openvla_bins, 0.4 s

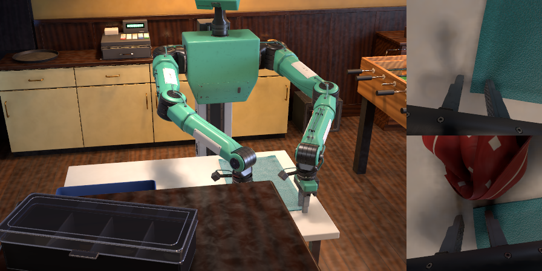R 134 267 1665, 2 90 43, -14 -42 89, 33. L 356 252 1690, 0 91 42, -14 -42 90, 33. Base. Camera 954, -1 -91 -42

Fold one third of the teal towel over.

128 125 130 129 128 128 36 127 126 130 129 128 129 36 128 128 128
